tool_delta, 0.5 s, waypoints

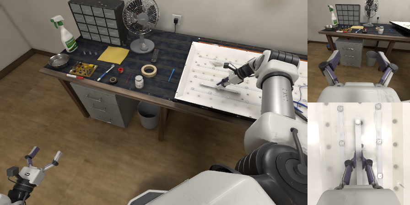R 406 688 646, -50 85 17, 32 0 95, 16. L -454 650 231, 18 7 98, 98 2 -18, 96. Camera 766, 0 80 60, 100 0 0

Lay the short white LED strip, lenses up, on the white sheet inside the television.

R498499504500500500498 L500500500500500500500
